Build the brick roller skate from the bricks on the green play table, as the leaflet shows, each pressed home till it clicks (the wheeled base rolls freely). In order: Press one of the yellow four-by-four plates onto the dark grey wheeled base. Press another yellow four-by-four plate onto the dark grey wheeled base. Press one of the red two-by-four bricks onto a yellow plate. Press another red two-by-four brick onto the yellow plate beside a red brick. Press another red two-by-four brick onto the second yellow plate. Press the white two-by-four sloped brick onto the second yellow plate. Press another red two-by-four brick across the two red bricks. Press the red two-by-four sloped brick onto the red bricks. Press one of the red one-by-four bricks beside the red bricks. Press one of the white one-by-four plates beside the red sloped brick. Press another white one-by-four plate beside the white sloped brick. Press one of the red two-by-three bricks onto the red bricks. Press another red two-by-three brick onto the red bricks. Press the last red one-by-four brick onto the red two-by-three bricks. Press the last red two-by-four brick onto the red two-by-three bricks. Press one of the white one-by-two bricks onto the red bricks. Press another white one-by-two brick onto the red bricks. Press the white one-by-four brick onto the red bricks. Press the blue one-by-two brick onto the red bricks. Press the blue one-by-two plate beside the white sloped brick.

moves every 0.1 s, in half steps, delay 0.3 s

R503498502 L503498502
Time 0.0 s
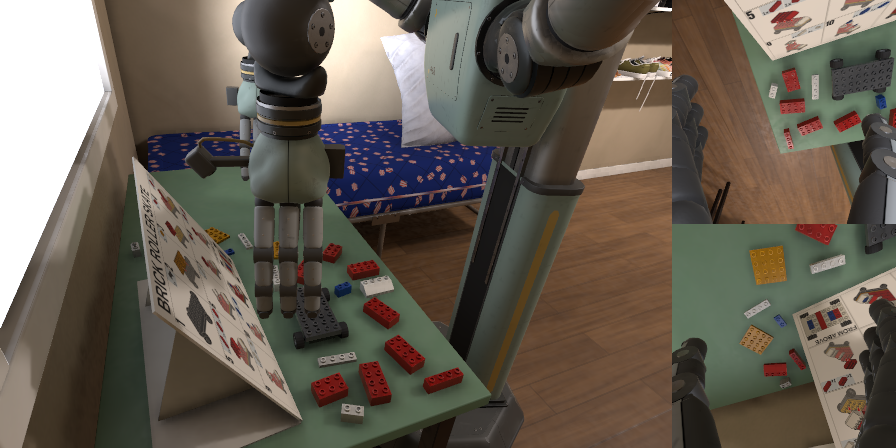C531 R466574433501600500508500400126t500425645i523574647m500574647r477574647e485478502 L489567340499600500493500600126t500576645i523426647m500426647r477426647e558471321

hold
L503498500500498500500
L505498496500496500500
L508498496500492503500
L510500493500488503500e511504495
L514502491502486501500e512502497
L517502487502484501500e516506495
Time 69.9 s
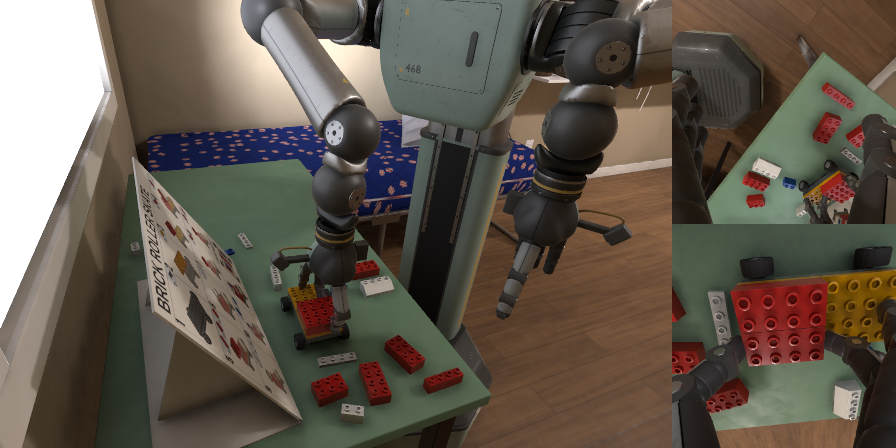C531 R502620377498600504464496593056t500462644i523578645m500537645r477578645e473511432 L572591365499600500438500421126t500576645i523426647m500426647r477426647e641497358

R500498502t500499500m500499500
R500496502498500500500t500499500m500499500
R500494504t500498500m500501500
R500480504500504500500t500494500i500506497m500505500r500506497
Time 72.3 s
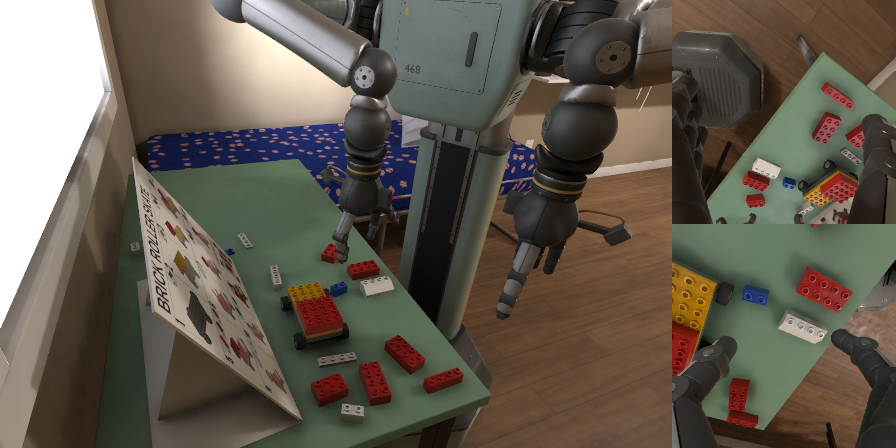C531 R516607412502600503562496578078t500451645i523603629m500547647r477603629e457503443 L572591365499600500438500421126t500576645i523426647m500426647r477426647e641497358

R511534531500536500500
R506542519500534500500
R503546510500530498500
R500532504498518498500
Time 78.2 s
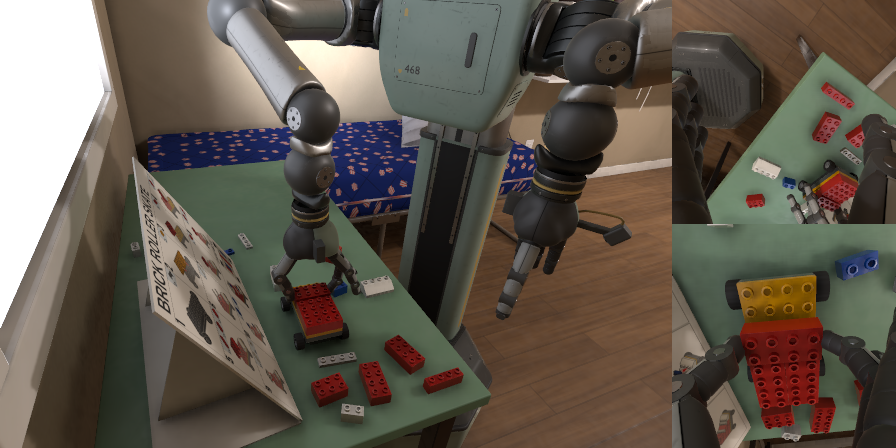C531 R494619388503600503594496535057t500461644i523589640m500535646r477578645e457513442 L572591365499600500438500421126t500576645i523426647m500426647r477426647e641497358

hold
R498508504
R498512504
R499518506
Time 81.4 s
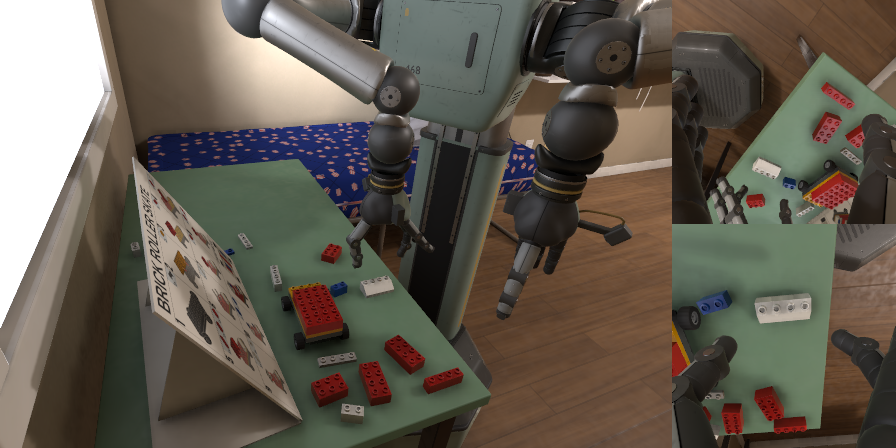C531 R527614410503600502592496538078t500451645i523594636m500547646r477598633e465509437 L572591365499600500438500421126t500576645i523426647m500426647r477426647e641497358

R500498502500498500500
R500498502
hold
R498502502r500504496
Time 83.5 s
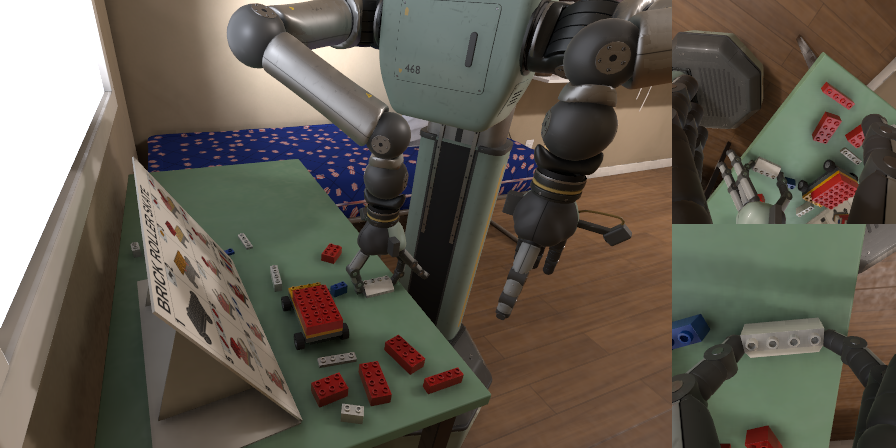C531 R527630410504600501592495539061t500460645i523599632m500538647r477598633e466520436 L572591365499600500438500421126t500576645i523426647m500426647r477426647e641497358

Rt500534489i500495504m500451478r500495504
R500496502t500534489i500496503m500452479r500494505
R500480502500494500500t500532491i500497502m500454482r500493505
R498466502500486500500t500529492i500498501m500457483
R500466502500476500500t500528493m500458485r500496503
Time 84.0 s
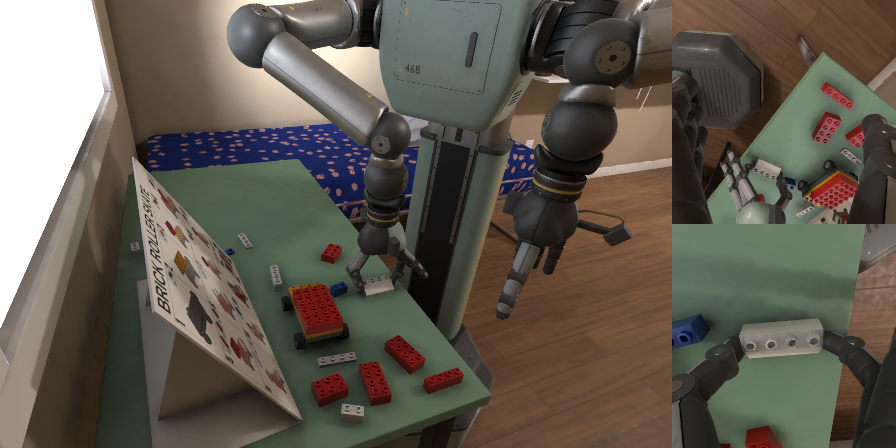C531 R527630410504600502592495539057t500461645i523593637m500535646r477596635e466520436 L572591365499600500438500421126t500576645i523426647m500426647r477426647e641497358

R500472502500466500500t500527494i500501499m500460486r500495503e508464495
R500474502500462500500t500526494r500496502e510466495
R500474502500462500500m500461487r500499501
R500474502500462500500r500498501
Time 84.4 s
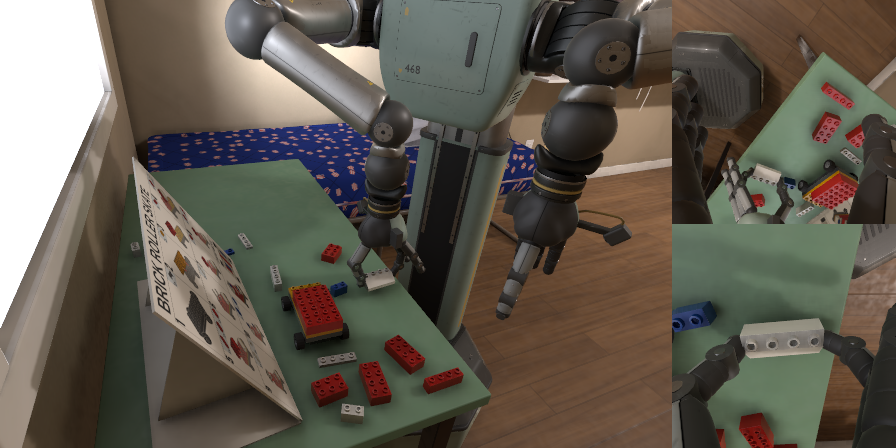C531 R527624410504600502587495548057t500461645i523586642m500536646r477590639e466516436 L572591365500600500438500421126t500576645i523426647m500426647r477426647e641497358

R500474502500462502500
R500476504500462502500t500525494r500499500
R498474502500462500500r500499501
R496474500500462500500r500498501
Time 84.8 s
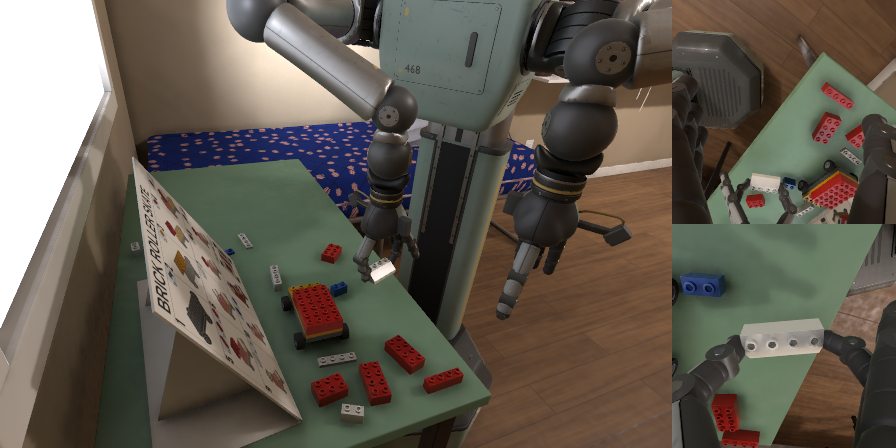C531 R527619410504600503570495571057t500461645i523584643m500536646r477587641e467509435 L572591365500600500438500421126t500576645i523426647m500426647r477426647e641497358

R494476501500462500500
R492478499500462500500r500501499
R490478499500462500500r500500499
R486480497500462500500r500499500e501472506
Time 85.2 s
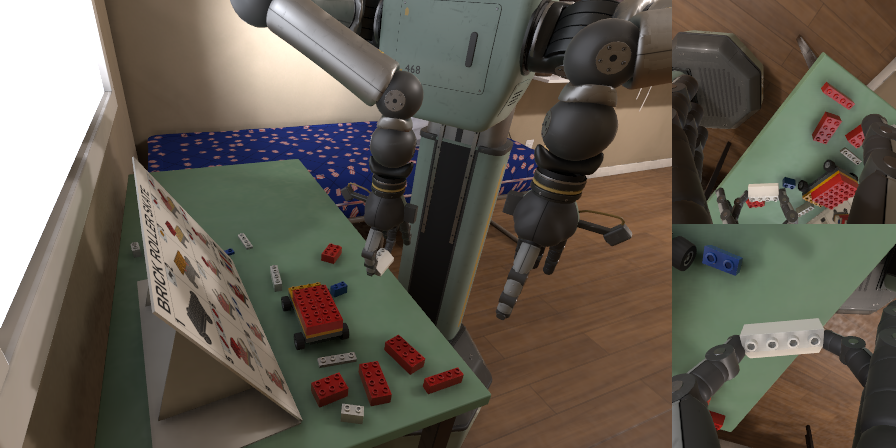C531 R527614410502600504546495589057t500461645i523584643m500536646r477584643e469503435 L572591365499600500438500421126t500576645i523426647m500426647r477426647e641497358

R483484496500462500500r500497501e501472506
R481486496500462500500r500495502
R479490496500462500500
R477492494500462500500
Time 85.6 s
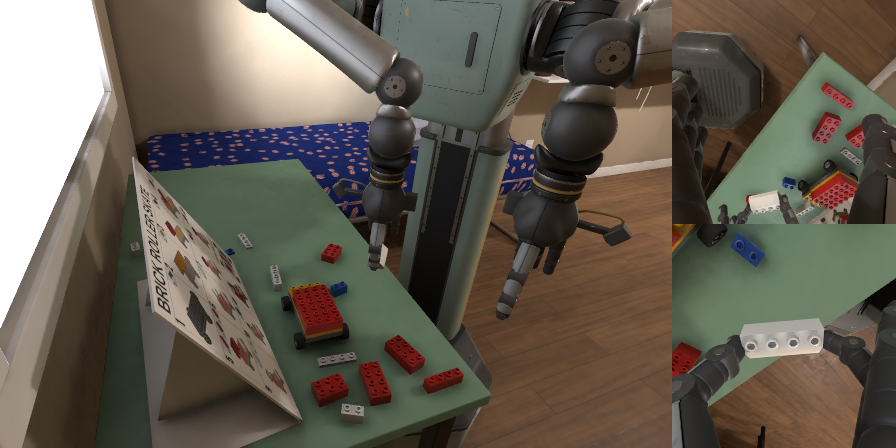C531 R524609409501600504519495598057t500461645i523584643m500536646r477582643e469497436 L572591365500600500438500421126t500576645i523426647m500426647r477426647e641497358

R477496494500462500500
R477498494498462500500
R479498494498462500500
R477498494500462500500
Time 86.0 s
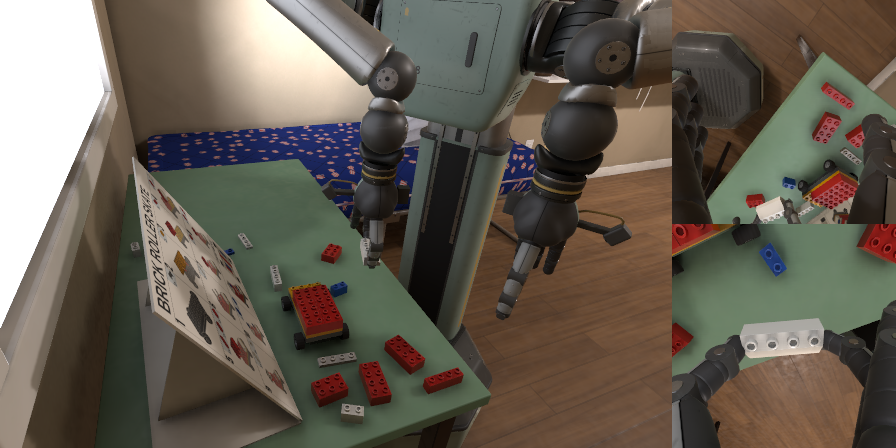C531 R520607407500600505490495599057t500461645i523584643m500536646r477578645e468493438 L572591365499600500438500421126t500576645i523426647m500426647r477426647e641497358

R477498494500464500500
R477498494500462500500e504484504
R477498494500462500500
R479498494500462500500
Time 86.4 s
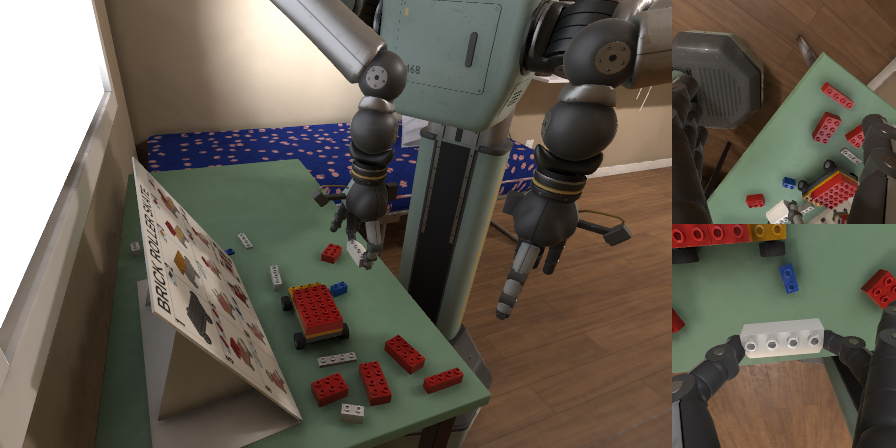C531 R515607406499600504462496592057t500461645i523584643m500536646r477578645e468490439 L572591365499600500438500421126t500576645i523426647m500426647r477426647e641497358

R477498494500462500500
R477500494498462500500
R477500494498462500500
R477498494500462500500
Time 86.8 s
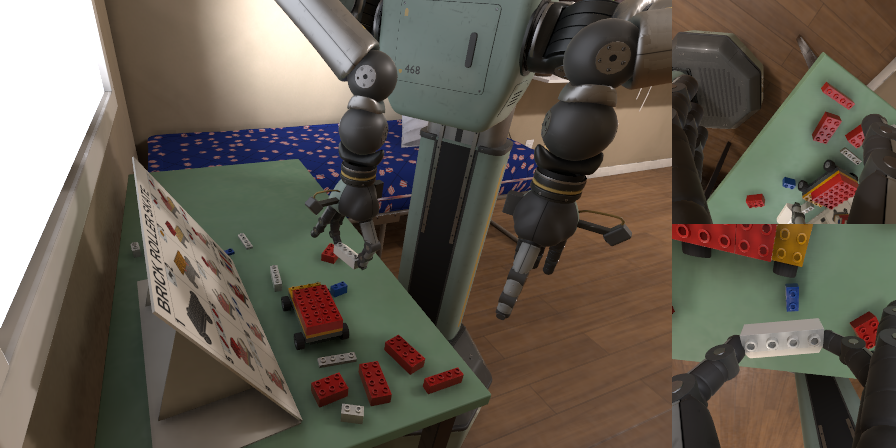C531 R510607404498600504437496578057t500461645i523584643m500536646r477578645e468487440 L572591365499600500438500421126t500576645i523426647m500426647r477426647e641497358

R479498494500462502500
R477498494500462502500
R477498494500462500500
R477498494500462500500
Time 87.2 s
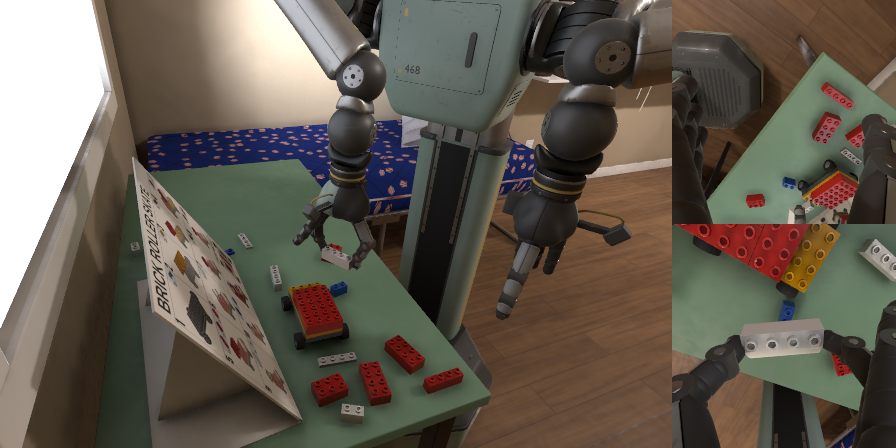C531 R505607402497600502417496556057t500461645i523584643m500536646r477578645e468485441 L572591365499600500438500421126t500576645i523426647m500426647r477426647e641497358

R477500494500462500500e486506505
R478500496500462500500e484510506
R477502496500462500500e484512506
R477502494498462500500e483516506
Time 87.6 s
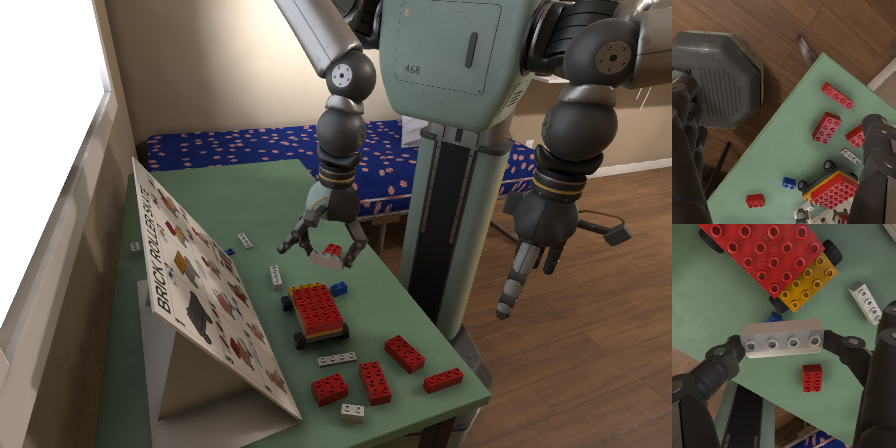C531 R500607400496600502405496530057t500461645i523584643m500536646r477578645e468483442 L572591365499600500438500421126t500576645i523426647m500426647r477426647e641497358

R479504494498462500500e486512505
R481508496500462500500
R481512496500464500500
R488516497500466500500e496516496
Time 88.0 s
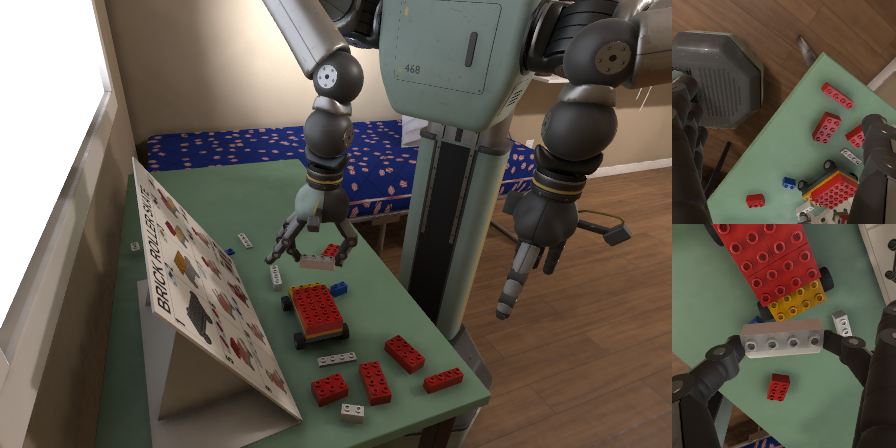C531 R495607398496600500400496501057t500461645i523584643m500536646r477578645e464485443 L572591365499600500438500421126t500576645i523426647m500426647r477426647e641497358

R494522501500470500500e490526497
R496516502500482500500e492524497
hold
hold
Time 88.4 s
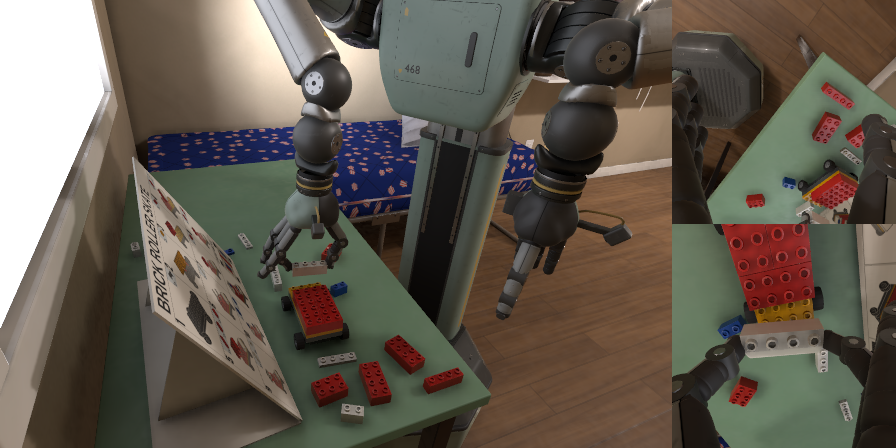C531 R492610397496600499404496474057t500461645i523584643m500536646r477578645e463487444 L572591365499600500438500421126t500576645i523426647m500426647r477426647e641497358

hold
R500506500500498500500
R500516496
R500520496
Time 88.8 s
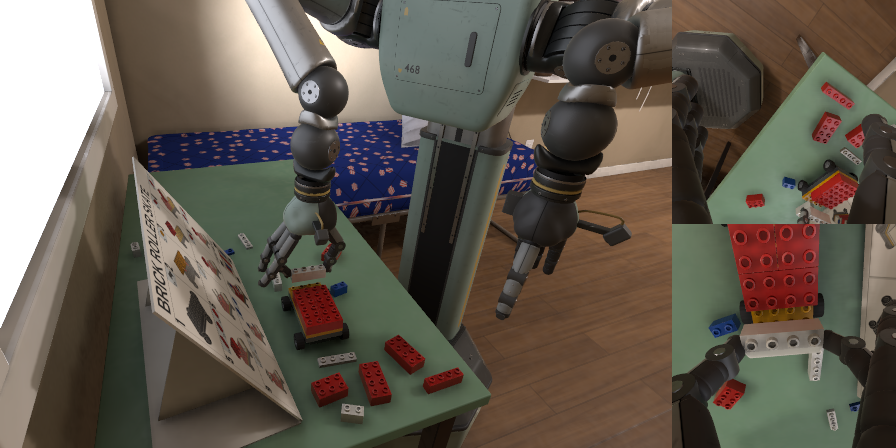C531 R491613397496600499406496466057t500461645i523584643m500536646r477578645e462490443 L572591365500600500438500421126t500576645i523426647m500426647r477426647e641497358

R500518498
R500516500
R502514502
R500508502
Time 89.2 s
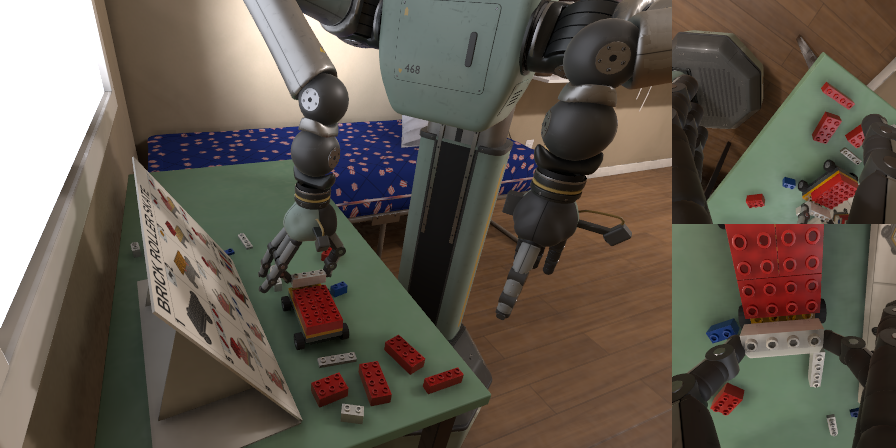C531 R491615396496600499406496465057t500461645i523584643m500536646r477578645e462492442 L572591365499600500438500421126t500576645i523426647m500426647r477426647e641497358

hold
hold
R500498502
hold
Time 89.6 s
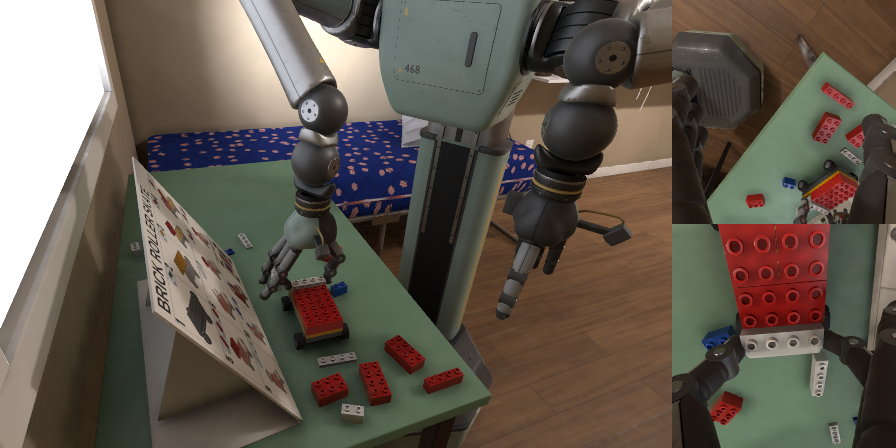C531 R491619395496600499406496465057t500461645i523584643m500536646r477578645e463494441 L572591365500600500438500421126t500576645i523426647m500426647r477426647e641497358

R500498500500500498500
R500500500
R500504500
R500506502
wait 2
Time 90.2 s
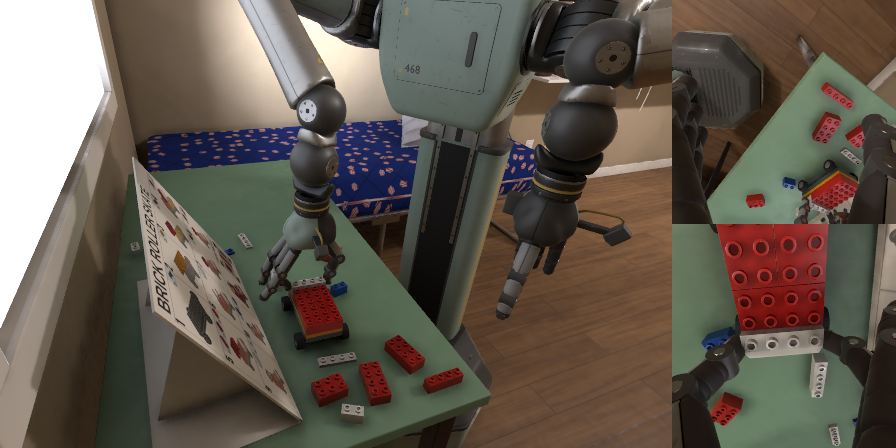C531 R491619395497600499406497465057t500461645i523584643m500536646r477578645e462495441 L572591365499600500438500421126t500576645i523426647m500426647r477426647e641497358

R498508504
R499514506
R499518506
R499522506
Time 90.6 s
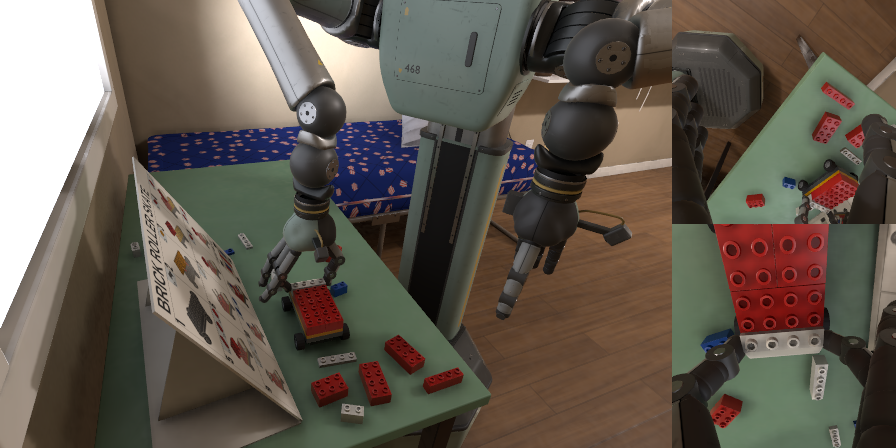C531 R491619395497600499406497466057t500461645i523584643m500536646r477578645e463495441 L572591365499600500438500421126t500576645i523426647m500426647r477426647e641497358

R499528508m500462487
R499530508
hold
Rt500526494m500460487
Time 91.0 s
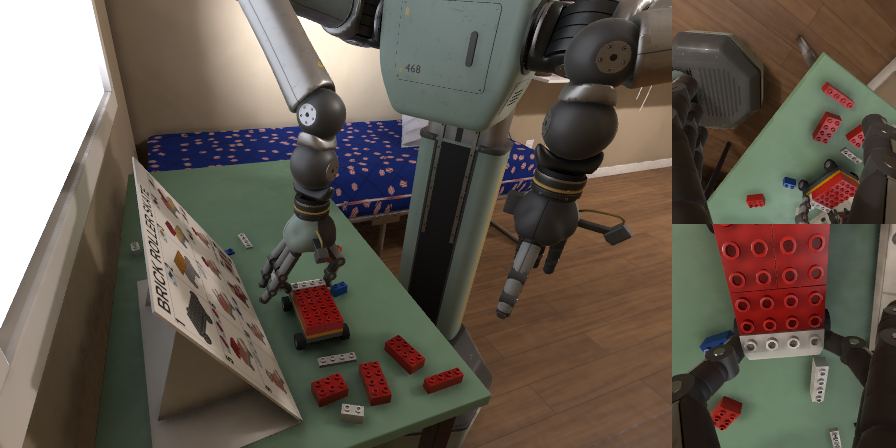C531 R491620395497600498406497466057t500461644i523584643m500536646r477578645e462496441 L572591365499600500438500421126t500576645i523426647m500426647r477426647e641497358

R497524508
hold
hold
Li500495498r500495498
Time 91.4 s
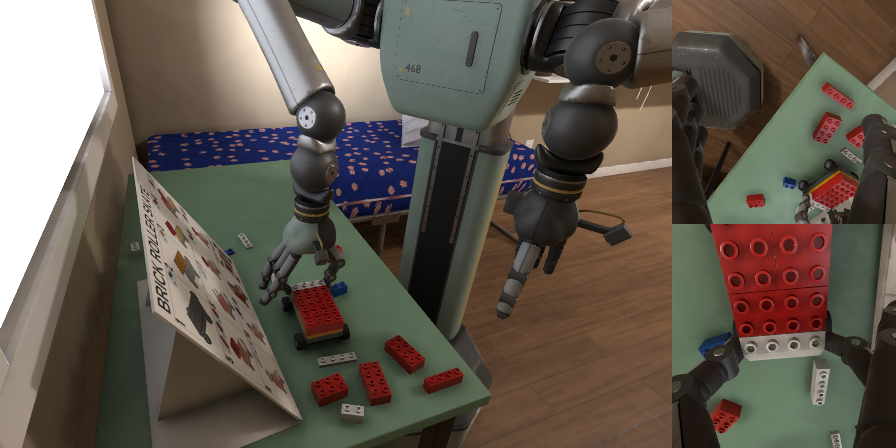C531 R492621395497600498406497465057t500461644i523584643m500536645r477578645e462497441 L572591365499600500438500421126t500576645i523426647m500426647r477426647e641497358

Li500487494r500487494
Li500481490r500481490
Li500485491r500485491
Li500487491r500487491
Li500488491r500488491
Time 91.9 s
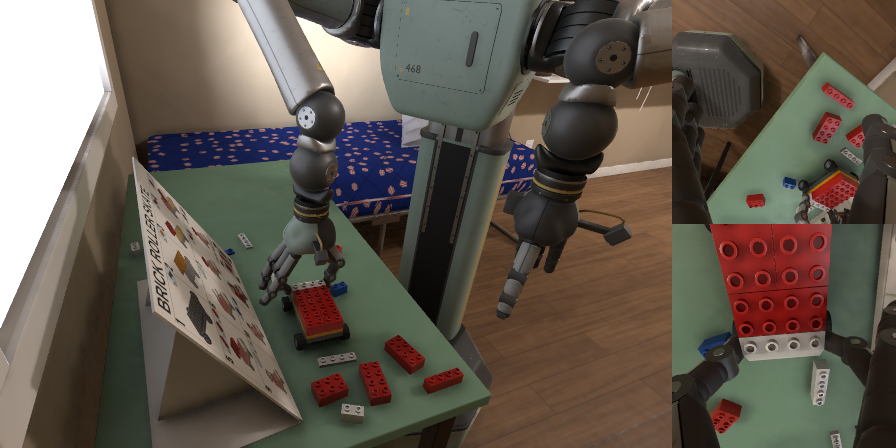C531 R491621395497600498406497465057t500461644i523584643m500536645r477578645e462497441 L572591365499600500438500421126t500576645i523421645m500426647r477421645e641497358

hold
hold
R499516508t500521496i500504498m500468492 L472508503500504500500t500498500m500502500
R501508506500500500500t500507499i500501499m500489499 L444518502500508500500t500495500m500505500
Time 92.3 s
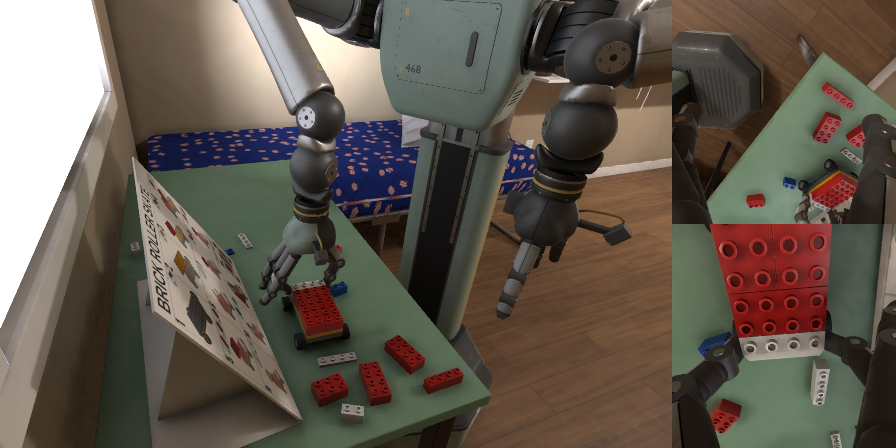C531 R491621395497600498406497465057t500461644i523584643m500536645r477578645e462497441 L572591365499600500438500421126t500576645i523402633m500426647r477402633e641497358

R502504504t500499500i500499500m500499500 L420528502500514498500t500492500m500508500
R502500504i500499501m500499500 L406534504500516498500t500490500m500510500
Rt500499500m500499500 L400536506500516500500t500490500m500510500
R502496504m500499500 L400540506502518500500t500491500m500511500e382508488
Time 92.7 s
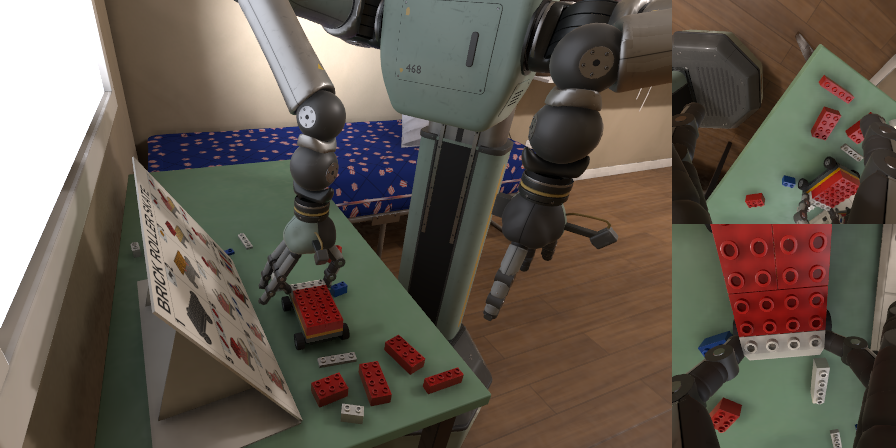C531 R491621395497600498406497466058t500461644i523585642m500536645r477578645e462496441 L567593365499600500436500423126t500573645i523397629m500429647r477397629e634497355

R502480504500504500500t500497500i500502499m500503500r500505498 L412552505500518500500t500493500m500511500
R501462506500510500500t500493501i500508495m500507501r500511494 L428566505500516500500t500494500m500511500
R497454508500520500500t500491501i500512491m500509501r500516491 L458572504500514500500t500494500m500511500
R493456515500530500500t500495501i500508494m500506501r500516490 L484564502500510500500t500493499m500511500
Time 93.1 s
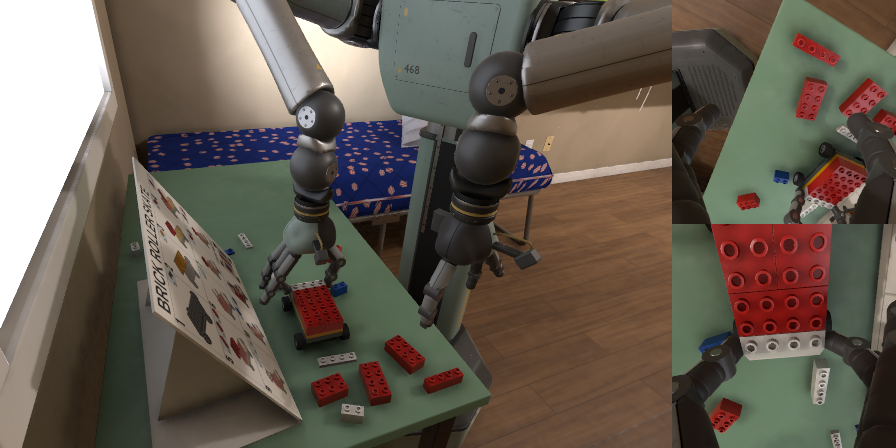C531 R492621395497600498406497466061t500459644i523585643m500538645r477578645e462496441 L545602366501600501427502432103t500562646i523397629m500441647r477397629e609497351

R490464523500536500500t500499500i500511491m500502500r500513491 L498536502t500492499m500511500
R485470532500536500500r500509493 L502512502498502502500t500492499m500512500
R482478538500536498500i500509492 Lt500491500m500511500
R480486540500536498500r500503497 Lt500491500m500505500
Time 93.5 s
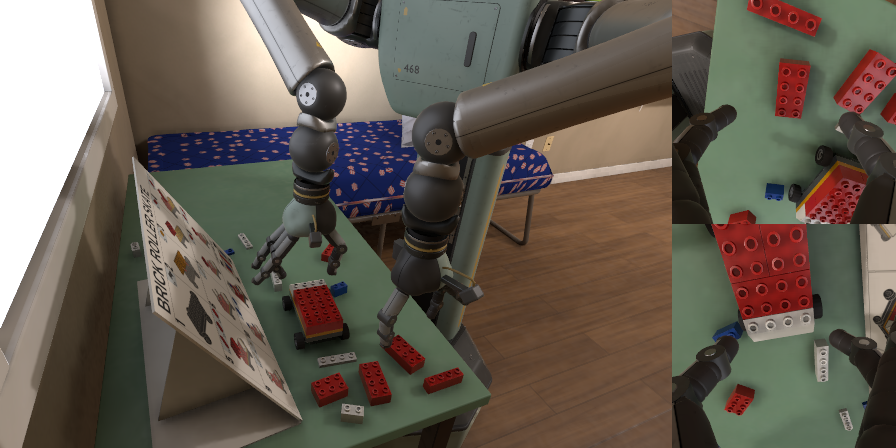C531 R491612396497600499402497479076t500452645i523592638m500546646r477593637e460491444 L535616366503600502420503440082t500555646i523397629m500455647r477397629e594505350

R478492540500536500500i500505495 Lt500491500m500504500
R478494540500536500500r500501499 Lt500491500
R480494542500534500500 Lt500490500
R480494542500536500500 Lt500497500m500506499
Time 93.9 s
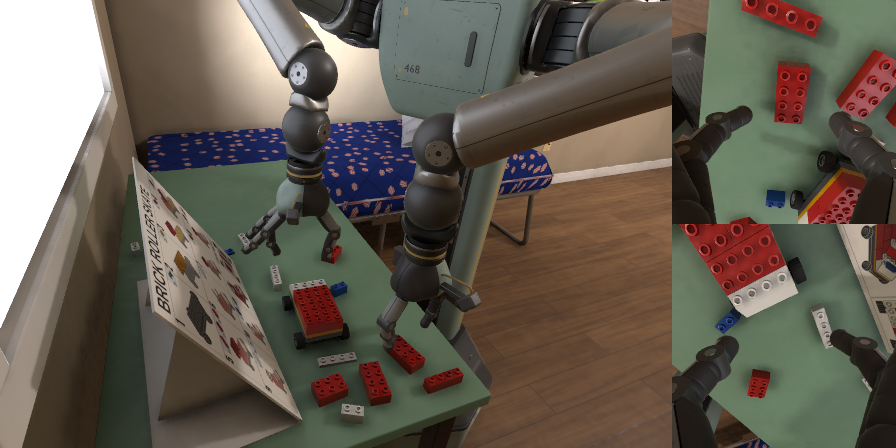C531 R488607404498600499400498507075t500453645i523597634m500546646r477601630e454488451 L535618366502600501419502441061t500546645i523397629m500467647r477397629e594506350

R480494542500536498500 Lt500487498i500502502m500522494r500502502
R478494542500536498500 Lt500498500i500500499m500500499r500500499
R478494542500536500500e478498536 Lt500497500m500497501
R480494542500536500500e480498536 Lm500489503
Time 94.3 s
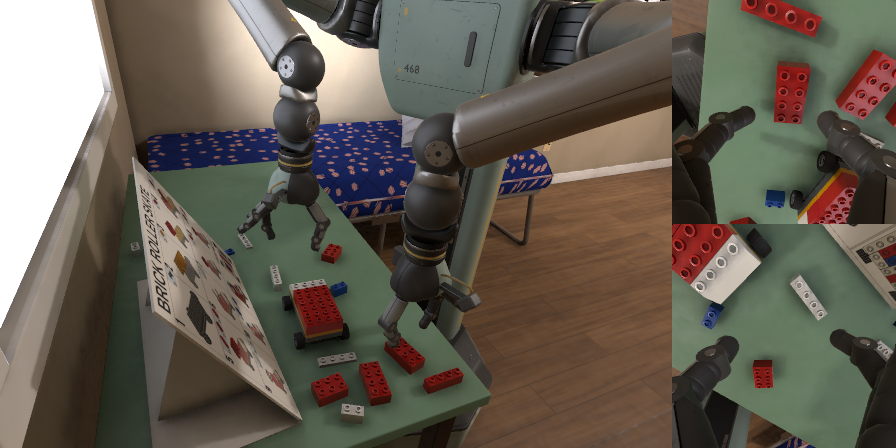C531 R483606413498600500406498534075t500453645i523598634m500546646r477602629e447489459 L535618366502600501419502441049t500537645i523397629m500469647r477397629e594506350

R480492542500534500500e480498538 L502498502i500498498m500494501r500498498
R480492542500534500500 Li500498498r500498498
R480494540500536500500e471518547
R480494542500536500500e467526554
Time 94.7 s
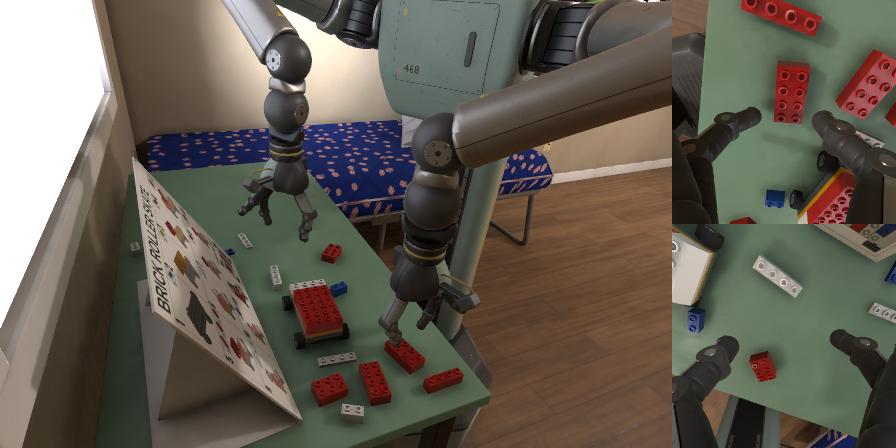C531 R478605421499600500419499558075t500453645i523598634m500546646r477602629e442488468 L535618366502600501419502441042t500533645i523401632m500473646r477401632e594507350

R478494542500536498500 Li500498498r500498498
R478494542500536500500 Lr500495496
R480494542500536500500e479518552
R482494542498536500500e478528559 Li500497498
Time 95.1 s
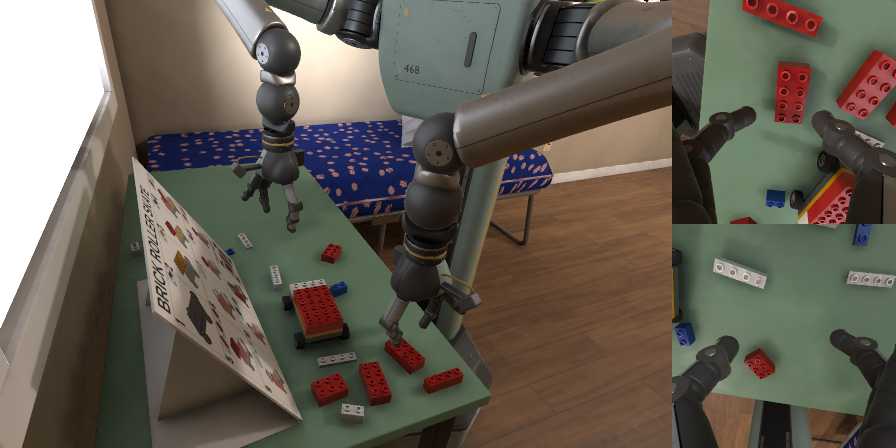C531 R474604430499600500437499578075t500453645i523598634m500546646r477602629e436491478 L535618366502600501419502441045t500532645i523402633m500469646r477402633e595507350

R480494542500536500500e483522554
R478494542500536500500 Li500496497r500498498
R480492540500532500500 Li500495496
R482492540500528500500
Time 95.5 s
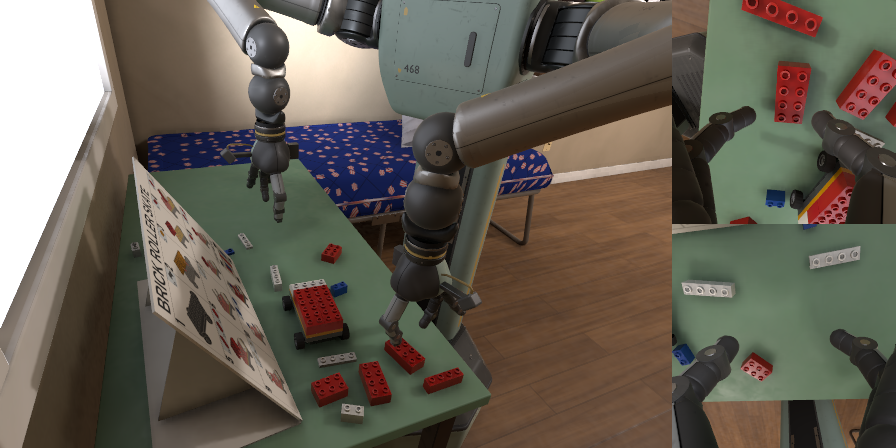C531 R469602439500600500461500592075t500453645i523598634m500546646r477602629e431495491 L535618366502600501419502441045t500532645i523403635m500469646r477399631e594506350

R491496525500518500500 Lr500498498
R497498510 Lr500497497
hold
hold
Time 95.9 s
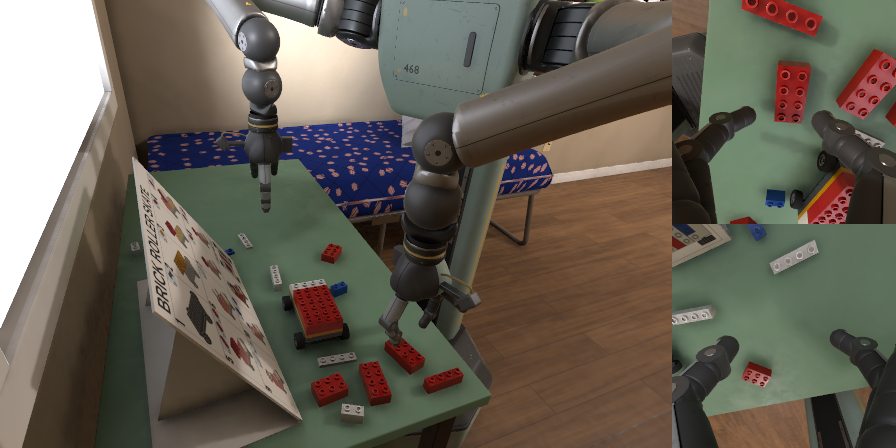C531 R465601448500600500484500599075t500453645i523598634m500546646r477602629e429497503 L535618366502600501419502441045t500532645i523398630m500469646r477399631e594507350

hold
hold
hold
L504498500
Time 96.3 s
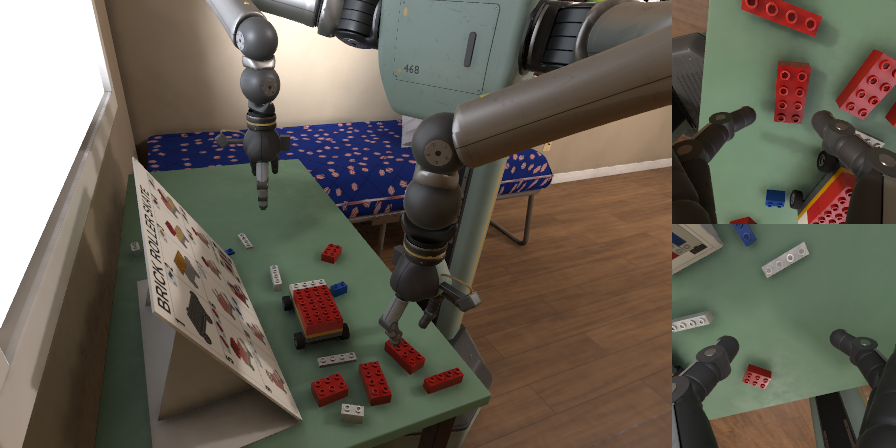C531 R464601449500600500487500599075t500453645i523598634m500546646r477602629e429497505 L535618366502600501419502441045t500532645i523397629m500469646r477399631e594507350

hold
hold
hold
R502498500 L496522498
L491544495500502500500
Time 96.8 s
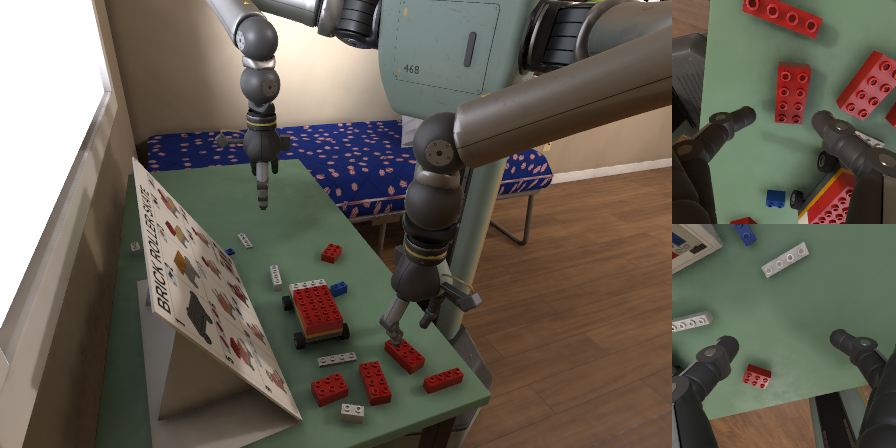C531 R464601449500600500487500599075t500453645i523598634m500546646r477602629e429497505 L535618366502600501419502441045t500532645i523397629m500469646r477399631e595506350

L495550494
L500540498e486524501
L502524502500500502500e494514501
Le498504500
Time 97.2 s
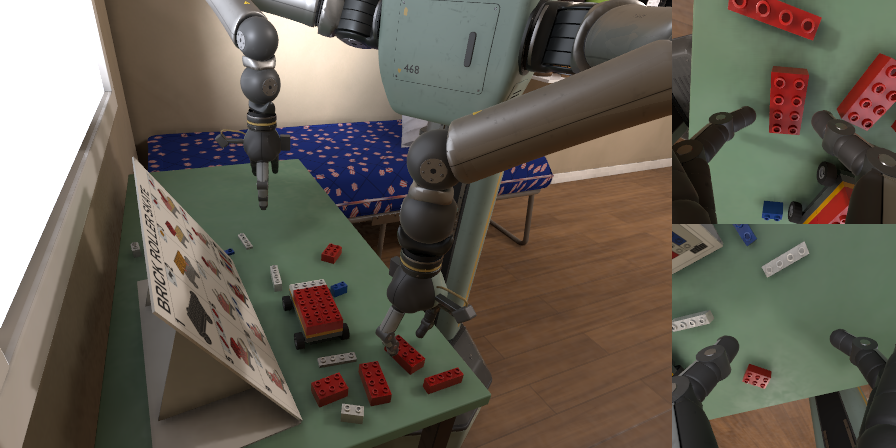C531 R464601449500600500487500599075t500453645i523598634m500546646r477602629e429497505 L534624365502600501419502441045t500532645i523397629m500469646r477399631e593510350

hold
R502500502
Lt500498500m500501500r500498498
Lt500495500m500505500
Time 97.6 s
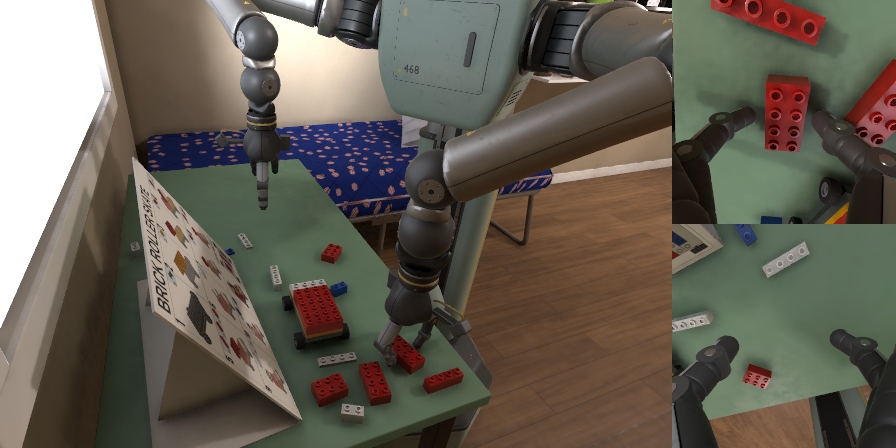C531 R464601449500600500487500599075t500453645i523598634m500546646r477602629e429497505 L534629365501600501419502441045t500532645i523397629m500469646r477399631e591513350

Lt500492500m500508500
Lt500489500m500511500
Lt500496499i500501500m500505499
Lt500486496i500503503m500520493r500500499
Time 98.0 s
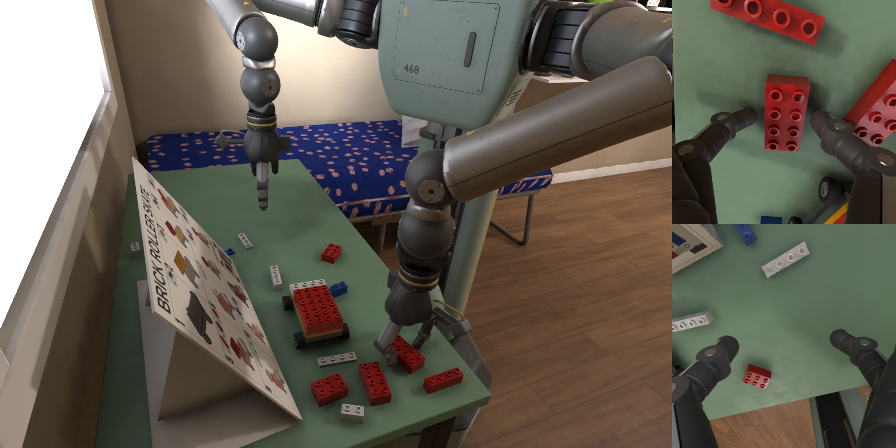C531 R464601449500600500487500599075t500453645i523598634m500546646r477602629e429497505 L534629365501600501419502441040t500530645i523397629m500472646r477400632e591513350

Lt500476490i500506505m500536482r500502502
Lt500468484i500506505m500544473r500505504
L500494500i500506505m500543474r500505504
L500478500500496500500t500469484i500506505m500544473r500506504
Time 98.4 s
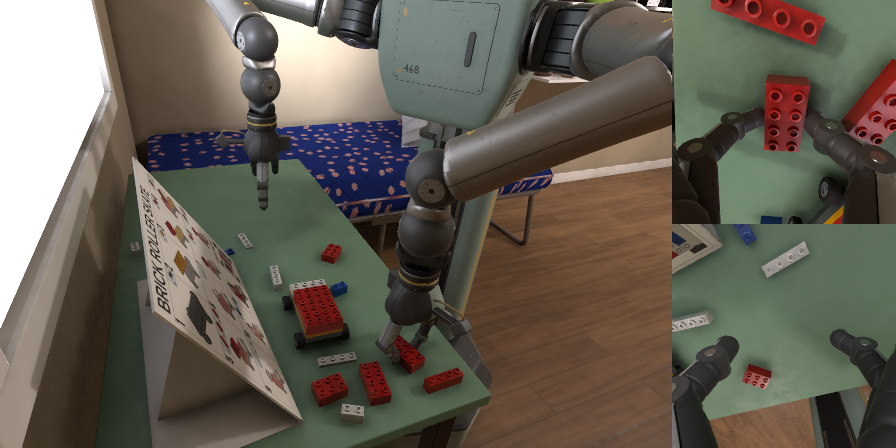C531 R464601449500600500487500599075t500453645i523598634m500546646r477602629e429497505 L534628365501600501419502441026t500523644i523399630m500479646r477402633e591513350

L502458502500488500500t500469485i500507505r500505503
L502448502500478500500r500504503
L502444502500468500500i500504503r500506504
L498442502500464500500i500505503
